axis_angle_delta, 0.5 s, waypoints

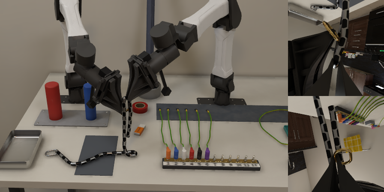R 396 -85 152, 47 78 -42, -85 53 2, 4. L 401 -57 204, 45 -76 -46, 86 50 2, 10. Camera 1322 -1 710, -88 -1 -48, -2 100 1

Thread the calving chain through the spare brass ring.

right position: 0.0 0.0 0.0; gripper: 0.0
left position: 0.0 0.0 0.0; rotation: -0.47 -0.48 -0.74 0.1; gripper: 0.0
